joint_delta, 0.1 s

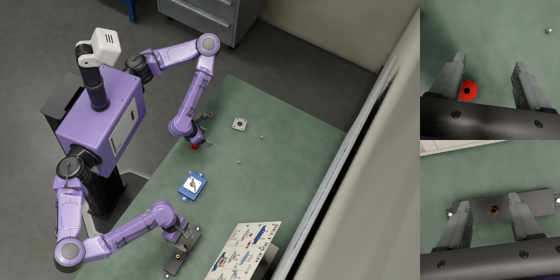R joints 100 67 66 127 35 79 53, 491 -249 110, 45 -5 -89, -13 -99 0, 48. L joints 107 43 54 139 21 113 106, 383 209 103, 40 40 -82, 71 -70 0, 62. Torso joints 814. Base. Camera 706 -690 1775, -16 47 -87, 92 38 4

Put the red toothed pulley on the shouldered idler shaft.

R501499499499500502499500 L460454518495512578601502 B500500500
